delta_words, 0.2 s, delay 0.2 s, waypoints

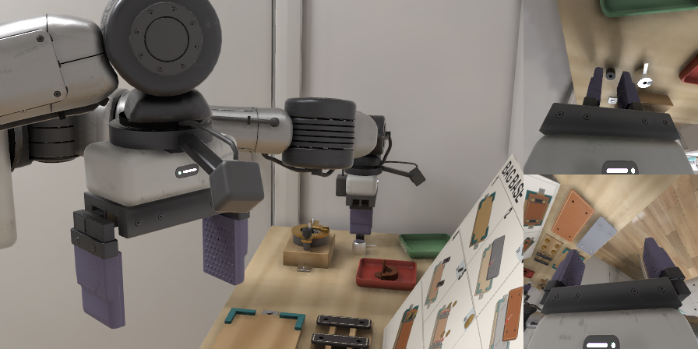R -68 205 481, 0 100 0, -73 0 -68, 94. L 187 436 1294, 0 100 0, -20 0 -98, 26. Base. Camera 473, 0 25 97, 100 0 0

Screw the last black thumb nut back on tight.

L down 19 tipaway 0 B500500500
